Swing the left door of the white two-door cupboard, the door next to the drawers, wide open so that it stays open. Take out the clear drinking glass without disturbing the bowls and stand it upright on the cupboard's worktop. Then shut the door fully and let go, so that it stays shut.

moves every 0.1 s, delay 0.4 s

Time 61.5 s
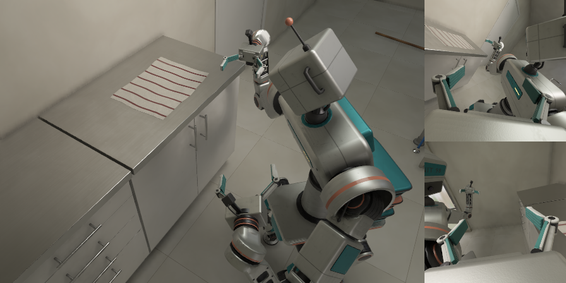C545 R530693545459507409409504541144e572772600 L529689409511507599592461493144e560760342

hold
L499502507498499499500
L496505519494498497494
L493510535490496495500
L490514549486494494491e482486506
L488519558483492493500e478483509
L486523563481490494491e474479511
L485526565480489495500e472477513
L484529566480489496490e471475516
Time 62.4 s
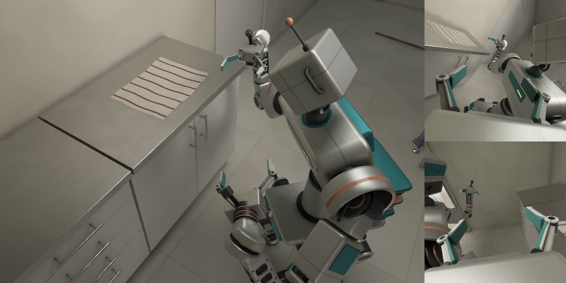C545 R530693545459507409409504541144e572772600 L528690414509511599591458496138e558759342

L483532565481489497500e470475520
L483534564481489499491e470475523
L482536562482489500500e471476527
L482538561482490501490e471476530
L482540560483491502500
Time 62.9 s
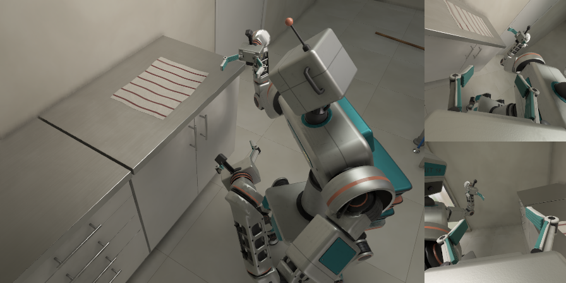C545 R530693545459507409409504541144e572772600 L522699438500535594586453518109e548751347

L481542559485492503491
L480543558486493504500
L480545557487495504491
L480546556488496505500e484494542
L481548554490497506490e488500543
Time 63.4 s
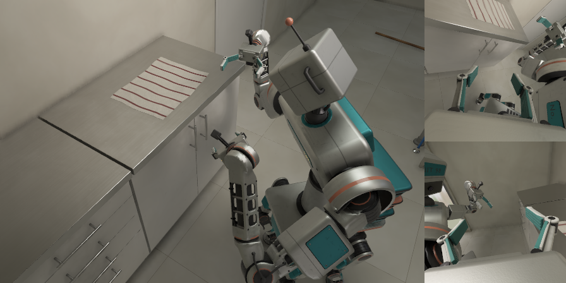C545 R530693545459507409409504541144e572772600 L516713462489557581582460540090e537741358

L480548553492498507500e492506542
L480549553494499507491e496510541
L480550552495501508500e497508536
L480551552497502509500e499509532
L480552551499503511500e500509526
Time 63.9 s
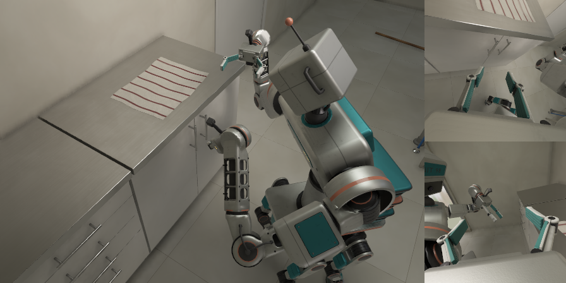C545 R530693545459507409409504541144e572772600 L507733487479570568581473552061e530737373

L480552550502503513500e504514525
L480552548504504514500
L481550546506505515497
L483545542507505514500
L485539535507504513500
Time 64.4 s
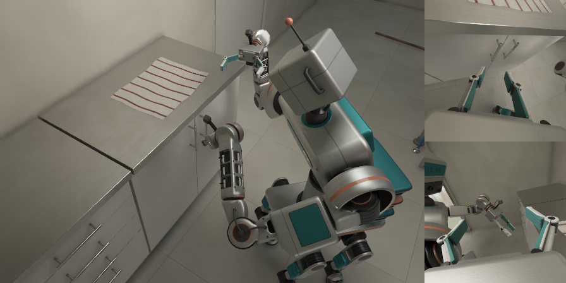C545 R530693545459507409409504541144e572772600 L500750505473572565584484552052e528740387

L490527525505503510500
L494516514
L497507506502501503500
L499503502
hold
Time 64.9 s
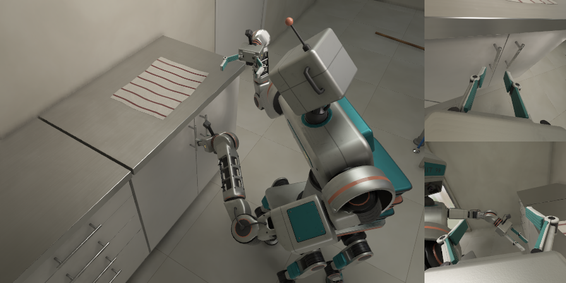C545 R530693545459507409409504541144e572771600 L493770524465560571589498546049e533750396

hold
L499502501
L495508509
L490515519500500500497
L487521527e499496526
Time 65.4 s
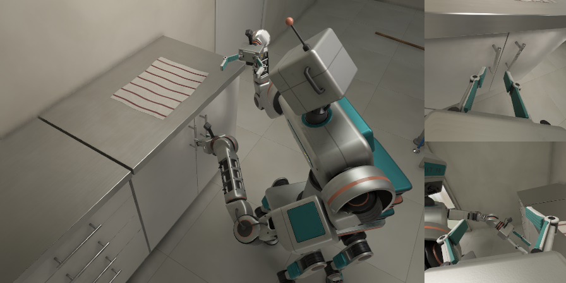C545 R530693545459507409409504541144e572772600 L492773526463557573589500545049e535754398

L486523530e497491528
L489517522e493484518
L493510513e489478508
Le486473499
Le485470496
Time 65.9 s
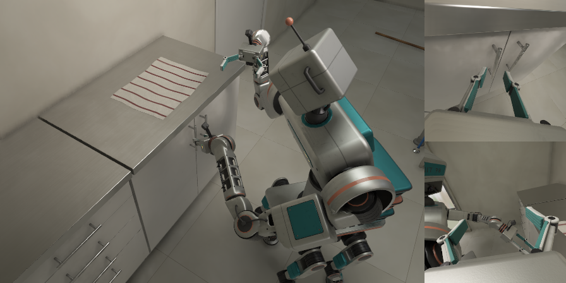C545 R530693545459507409409504541144e572772600 L489777532464557573590500545046e536755403

L497504504e487470501
L493511513e493479514
L490516520500500499497e499489524
L490517522e505500527
L491513517500500500500e507506522
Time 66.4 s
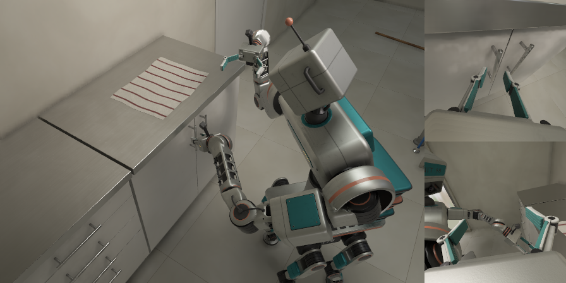C545 R530693545459507409409504541144e572772600 L487781536463557573589500545046e532747407

hold
hold
hold
L499501500500500500460
L500500500500500500460
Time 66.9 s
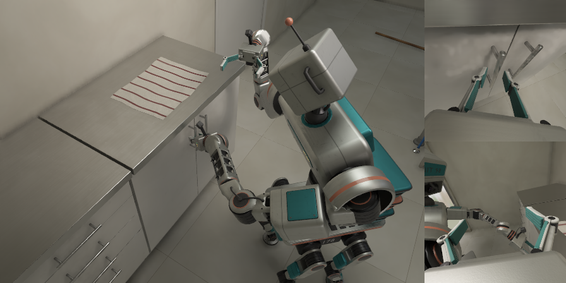C545 R530693545459507409409504541144e572772600 L483786543464557573589500545043e531742414

L500500500500500500470
hold
hold
hold
hold
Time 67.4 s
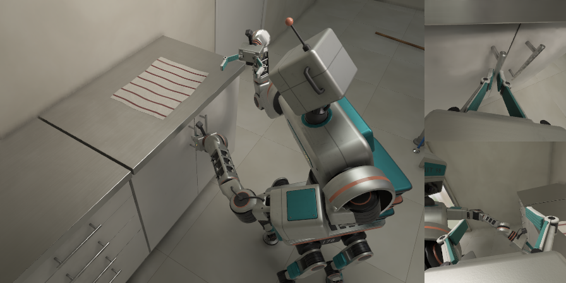C545 R530693545459507409409504541144e572772600 L483787544463557573589500545011e532743415

hold
L506500496500501500500
L513500490500502500500
L523500481500503500500
L532500472500504500500
L540500461500506499500
L545500452500507499500
L546500445500508499500
L544500441499508500500e503501433
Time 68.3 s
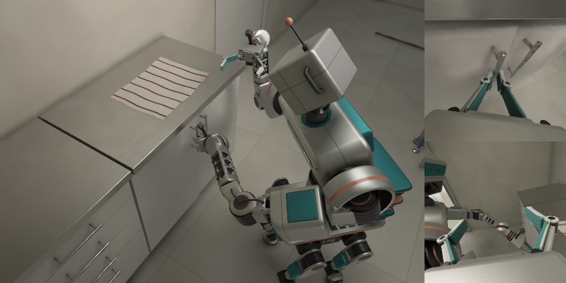C545 R530693545459507409409504541144e572772600 L485787541464557574590500543011e531744412

L541500438499508500500e506497432
L537500436499508500500e509493431
L533500434500508500500e512489430
L529500432500508500500e516484429
L525500431500508500500e519479430
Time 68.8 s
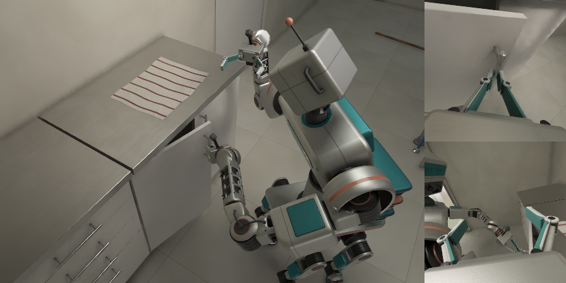C545 R530693545459507409409504541144e572772600 L502787523472557577594500534012e531747389

L521500429499508501500e522473431
L517500428499508501500e524466433
L514500427499508501500e525458437
L509501428499507500500
L505501430499506500500e531462447
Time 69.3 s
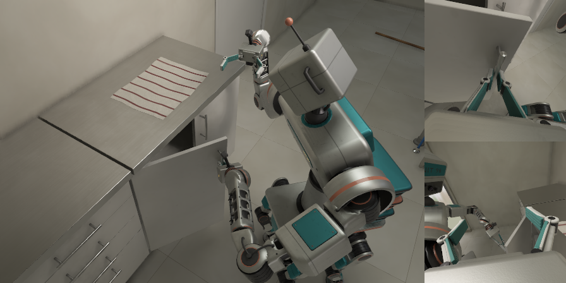C545 R530693545459507409409504541144e572772600 L515787497482557580597499523011e536743361

L500501431499506500500e536475452
L497501432499506500500e543491455
L493501431499506501500e546501459
L489501430500507501500e546504464
L485501428500507501500
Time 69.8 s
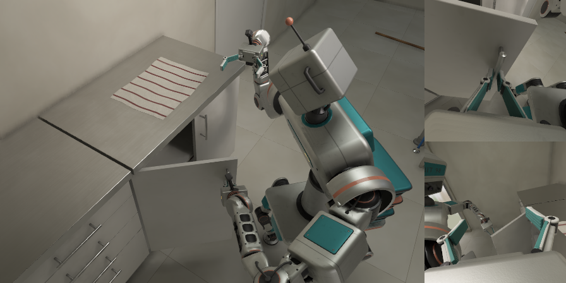C545 R530693545459507409409504541144e572772600 L520786469491557582599500511011e545727337

L481501428500508500500
L477501429500507500500
L473501431500507500500
L469501432500507501500
L465502433500507501500
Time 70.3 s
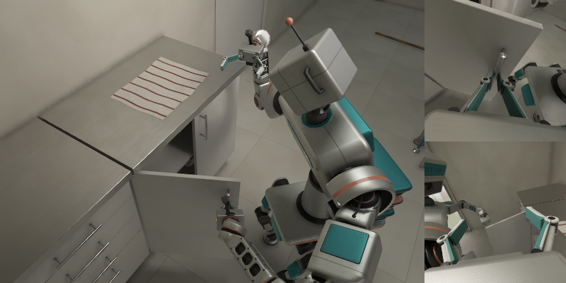C545 R530693545459507409409504541144e572772600 L518786442500557582600500501011e562726321

L461502436500507501500
L458502438500507501500
L457502443499506501500e473494516
L458502450499506501500e469494520
L463502459499505501500e470495521
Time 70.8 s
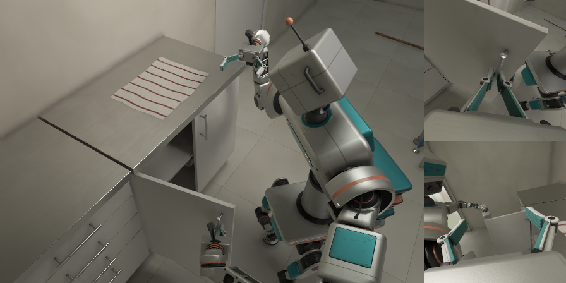C545 R530693545459507409409504541144e572772600 L508786418509557582600499490011e568726317

L470502468499503500525e473497520
L479502477499502500500
hold
L493499494500500501500
hold
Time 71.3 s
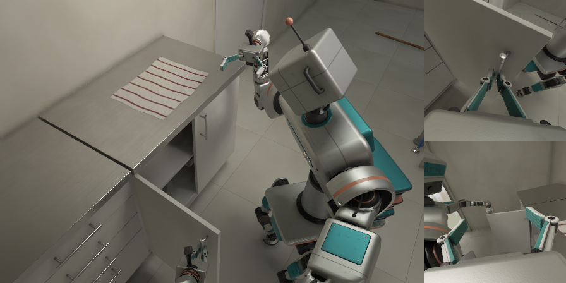C545 R530693545459507409409504541144e572772600 L491786395518557580598500478011e558724324

hold
L499500500500500500507
L498500491
L495501478500500500512
L492501466
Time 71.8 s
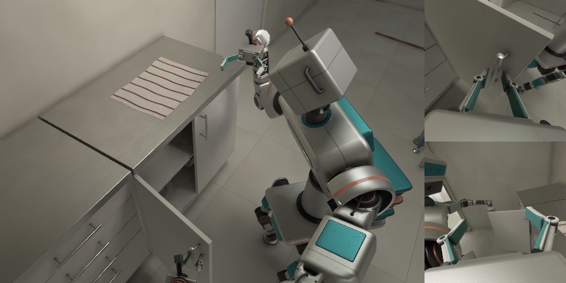C545 R530693545459507409409503541144e572772600 L486786389519557580597500477037e553724328

L491501461
L492500468
hold
L498500491
hold
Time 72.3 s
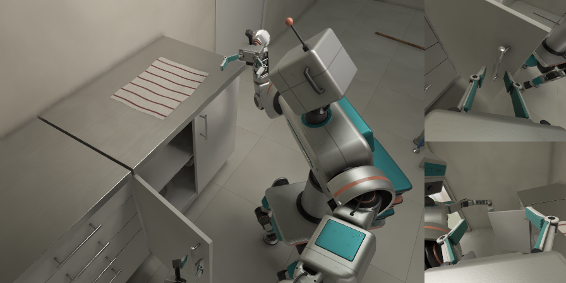C545 R530693545459507409409504541144e572772600 L485786385519557580597500477050e552724328

hold
hold
R499500499501500500496
R494499493504499499500
R488498485508499497493
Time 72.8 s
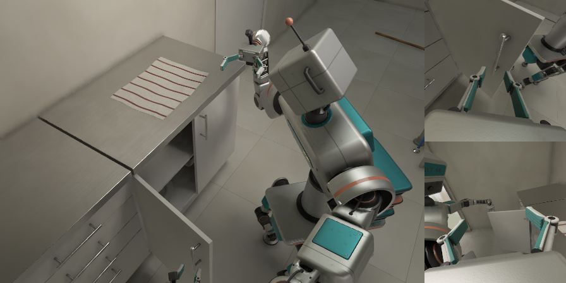C545 R530693545459507409409504541144e572772600 L482787376519557580597500477050e550724330

R479496474514497495500
R470495465518496494497
R462495456521495494500
R457497450520494494496
R453501446517493496500
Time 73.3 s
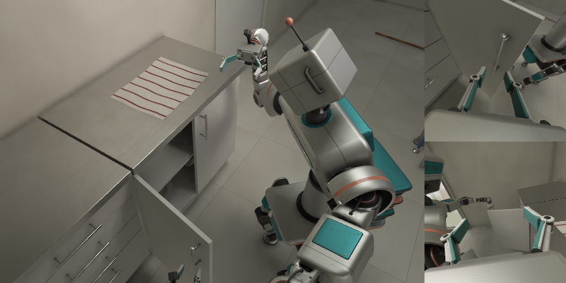C545 R528693542460512409409503541136e571769602 L482787376519557580597500477050e550723331

R451506444512493498497
R451512444505493500500
R451519446499493502496
R454528449491495504500
R456537453485497506497
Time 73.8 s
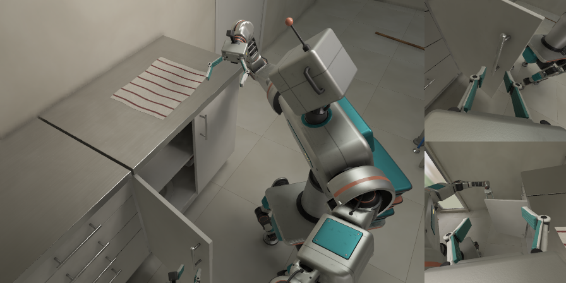C545 R513691524470539413405501532127e563739619 L482787376519557580597500477050e550723331

R462548459479501506500e499505499
R468556466477505507496e501528498
R475564473477510507500e506552495
R482568479478514506497e512567492
R488570484481518506500
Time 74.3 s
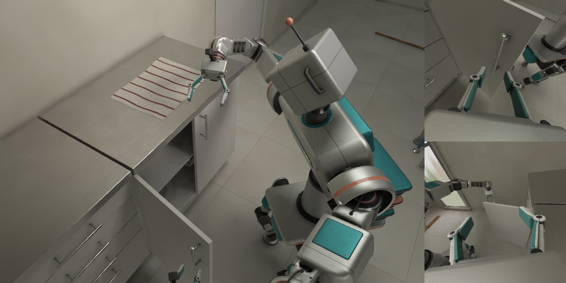C545 R495701504477534409403498523119e559713623 L482787376519557580597500477050e550723331

R493572489484520505500
R495574494487522504500
R495574498490524503500
R495573502494525502500
R494572505497526501500
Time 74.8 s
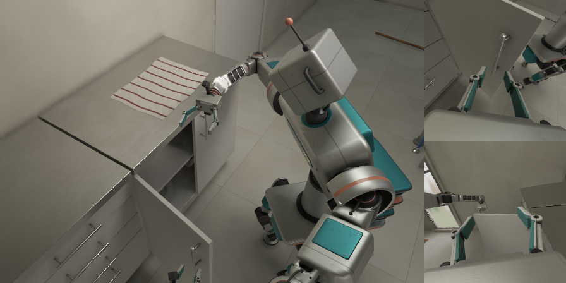C545 R486726494462504408407499538112e561730621 L482787376519557580597500477050e550723330

R492570508500527499500
R489568510501527498500 L500500500
R486564512502526497500
R483562513503526495500
R481558514504525494500
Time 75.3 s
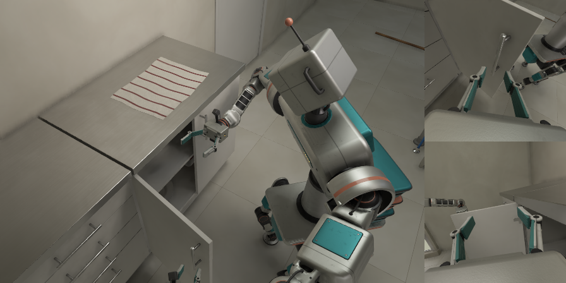C545 R483754493435492425424501565112e569749616 L482787376519557580597500477050e550723330

R479555515504525492500
R477552516504525491500
R475549517504525490500
R473547517505524488500
R471545517504523487500
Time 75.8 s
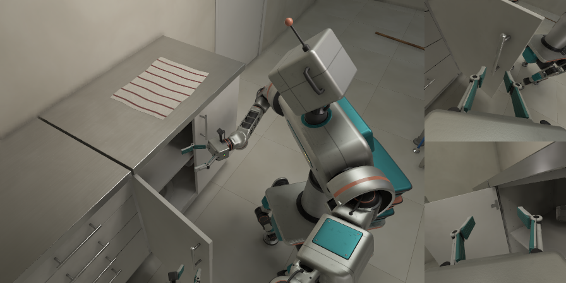C545 R477779498412497452452502588112e577769603 L482786376519557580597500477050e550723330

R469541517503522486500
R470538517503521486500
R473531515502518487500
R478525512501514489500
R486516508501509493500
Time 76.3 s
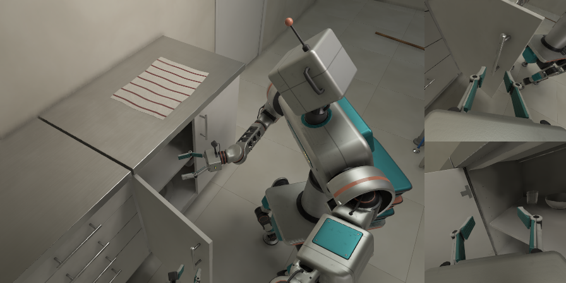C545 R467797505402512483483501598112e580784586 L482786376519557580597500477050e550723330

hold
hold
hold
hold
R499499500 L500499500
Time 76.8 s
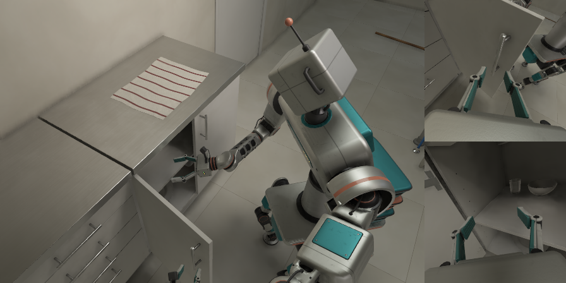C545 R457808510403526503503500600112e577792571 L482787376519557580597500477050e550723330

R499498500 L500498500
R499497500e498504501 Le502500494
Re498509502 L500498500e503503489
R499498500e497515502 L500499500e504506483
Re496520501 Le505509480
Re496523501 L499496499500500501500e505511478
Re496526500 Le505515477
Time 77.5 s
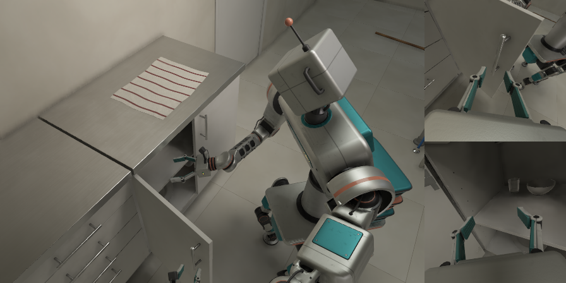C545 R457808510404527504504500600112e577792570 L482786376519557580597500477050e550723330

Re495528499 Le505517478
R500498500e495530498 L500498500e504519479
R500498500e495531497 Le503520481
R500499500e495531496 L500499500e502521483
R500500500e495529496 L500500500e501521485
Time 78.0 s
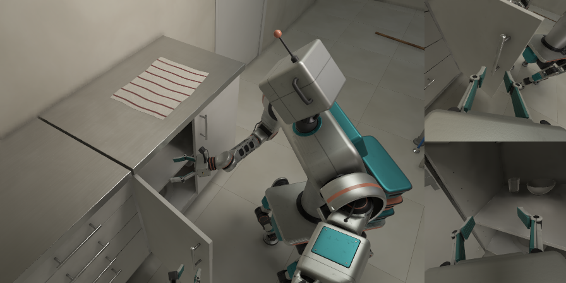C545 R457808511404527504504500600112e575800570 L482786376519558580597500477050e552727323

Re495526496 L500500500e501519488
R500500500e496522496 L500500500e500516491
R500501500e497518496 L500500500e500513493
Re498513497 L501502500500500499500e499510496
hold
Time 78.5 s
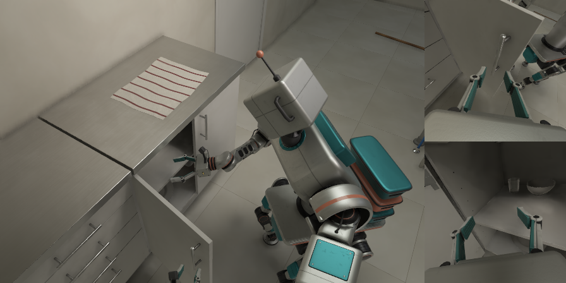C545 R457808511404527504504500600112e574811569 L482786376518558580597501477050e553735315

L500501500
hold
hold
hold
hold
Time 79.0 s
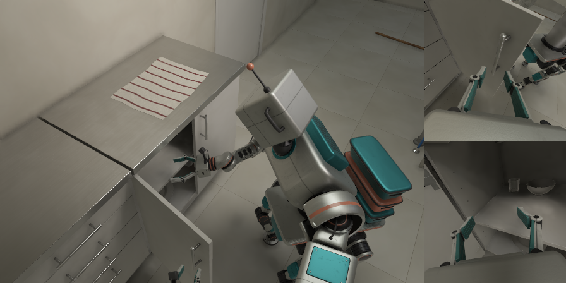C545 R457808510404527504504500600112e572818568 L482787376519558579597500477050e553740312

hold
R490502504500502500500
R478503508500504500500
R463504514500507500500
R452505518500508500500
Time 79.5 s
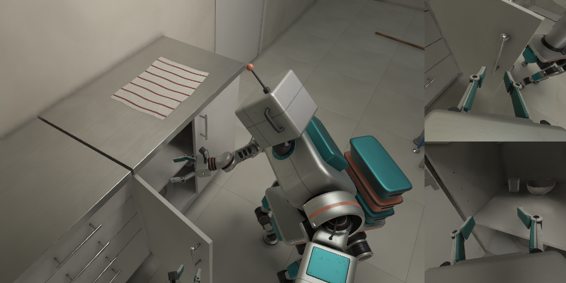C545 R457808510404527504504500600112e572819568 L482786376519558580597500477050e553740312

R444506521500510500500
R439506523500511500500
R436507523500511499500
R435507523499511498500
R435507524499510497500
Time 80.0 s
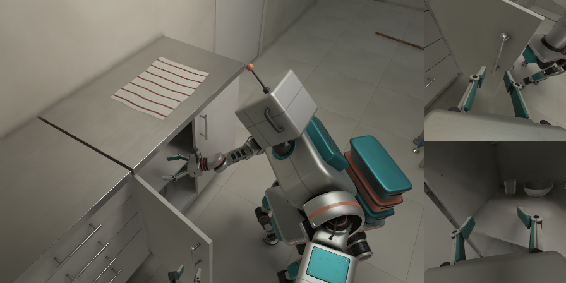C545 R445809515404526511511500599112e566820565 L482786376519558580597500477050e553740312

R436507524499510497497
R436507524499510496500
R436507524498510495500
R435507523498510494500
R436506523497510494500
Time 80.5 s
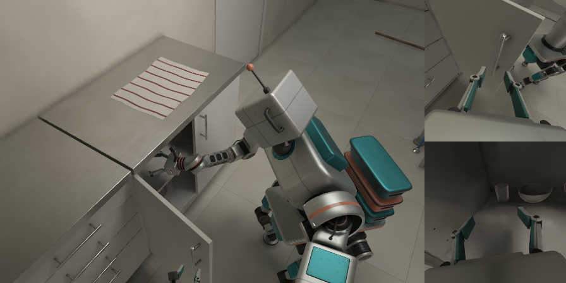C545 R420812524407528525526500597112e548820556 L482786376519558580597500477050e553740312

R438506523497509494500
R442506521497508494500
R450506518497507494500
R460504515498506495500
R475503509
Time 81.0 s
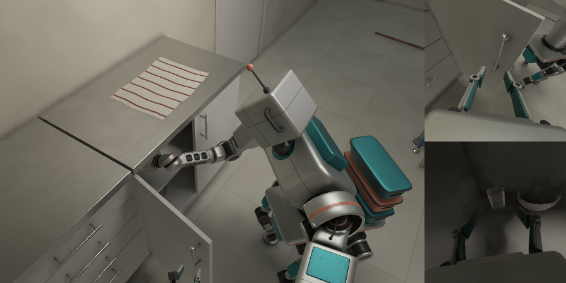C545 R395815534414534537539500592109e527814547 L482787376519558580597500477050e553740312

hold
hold
hold
hold
hold
